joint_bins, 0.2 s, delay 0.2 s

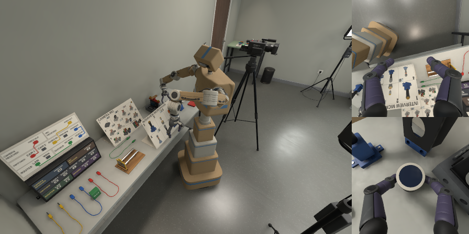R joints 60 42 -120 22 -51 77 80, 334 -428 899, -4 71 -71, 100 6 0, 48, tips 0 -33 146, 0 32 146. L joints 135 43 -133 93 -80 30 -15, 398 395 1197, 0 0 -100, 83 55 0, 73, tips 0 45 146, 0 -45 147. Torso joints 651. Base. Camera 558 1231 2033, -15 -76 -63, -98 20 0

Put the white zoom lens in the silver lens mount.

130 131 132 132 119 123 120 63 128 130 127 128 126 126 128 128 128 128 128 128 128 149 128 128 128 128 128 128 128 128 128 128
